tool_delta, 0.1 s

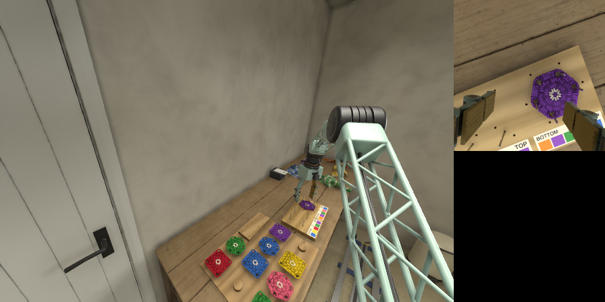R 531 655 865, 0 100 1, 96 0 29, 112. Base. Camera 776, 0 34 94, 100 0 0

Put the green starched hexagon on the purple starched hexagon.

R487446499500499500500 B500500500
